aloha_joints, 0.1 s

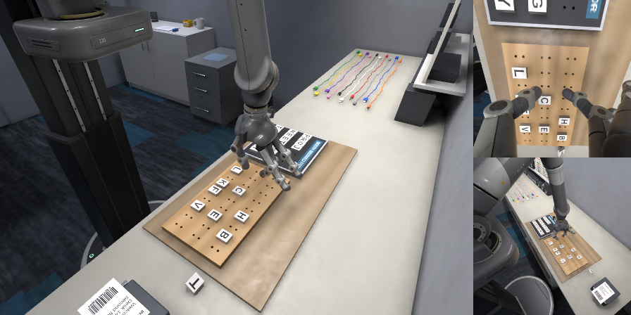R joints -12 59 -4 110 12 14 0, 527 69 878, 1 0 -100, 99 -16 1, 38, tips 0 -32 176, 30 124 157, 0 30 178, -30 118 163. Torso joints 978. Camera 755 -492 1373, -36 71 -60, 90 44 -2
[-0.207, 1.025, -0.066, 1.913, 0.217, 0.237, 0.008, 0.25, 0.000, -0.032, 0.176, 0.030, 0.124, 0.157, 0.000, 0.030, 0.178, -0.030, 0.118, 0.163, 0.978]

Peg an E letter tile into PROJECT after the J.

[-0.056, 1.015, -0.043, 1.971, 0.182, 0.183, -0.069, 0.25, 0.000, -0.031, 0.176, 0.030, 0.124, 0.157, 0.000, 0.029, 0.178, -0.030, 0.124, 0.157, 0.978]
